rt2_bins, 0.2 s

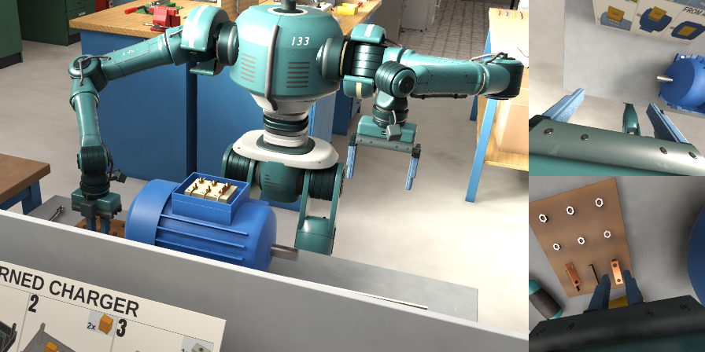R 417 -340 45, 0 0 -100, 0 100 0, 24. L 378 316 325, 0 -1 -100, 0 -100 1, 110. Base. Camera 1507 409 850, -86 -26 -44, -31 95 5

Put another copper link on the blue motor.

0 128 128 123 128 128 128 199 128 128 128 128 128 128 0 128 128 128
